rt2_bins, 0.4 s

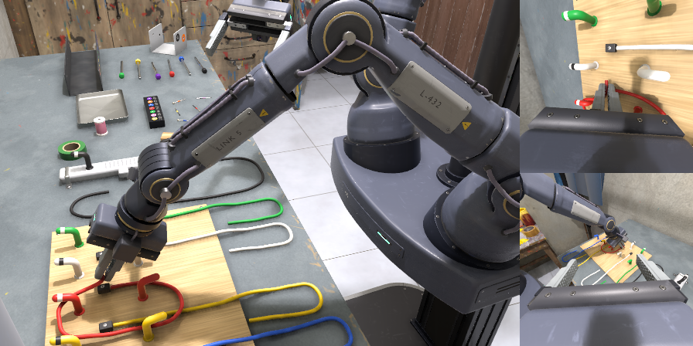R 353 -204 311, 62 66 -41, 74 -67 4, 110. L 657 -28 44, 49 -14 -86, -85 15 -51, 5. Camera 624 584 639, -30 -76 -58, -93 36 0

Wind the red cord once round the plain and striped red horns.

0 128 128 128 128 128 128 0 102 130 127 158 127 78 255
